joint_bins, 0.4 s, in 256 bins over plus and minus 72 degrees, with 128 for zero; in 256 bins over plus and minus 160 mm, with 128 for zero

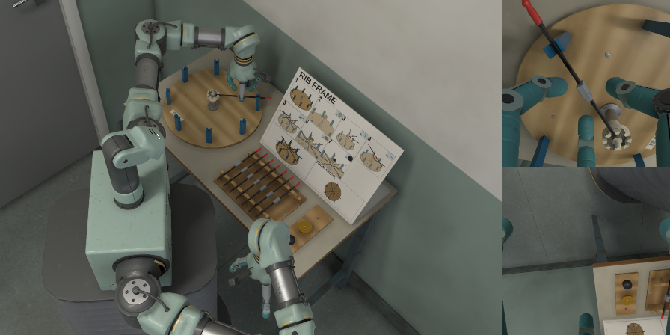R joints 93 35 -71 135 -119 128 147, 327 -131 226, 0 0 -100, 0 100 0, 142, tips 0 -82 147, 71 41 147, -71 41 147. L joints 71 92 -76 95 -121 102 -126, 339 601 106, 0 0 -100, -13 -99 0, 43, tips 0 30 147, 26 -15 147, -25 -15 146. Torso joints 324. Base. Camera 189 -698 1592, 9 55 -83, 100 -9 4

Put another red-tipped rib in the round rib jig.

128 128 128 128 128 128 128 255 128 128 128 128 128 128 128 128 128 129 120 134 153 121 138 173 77 128 128 128 128 128 128 128 128 128 128 128 128 128
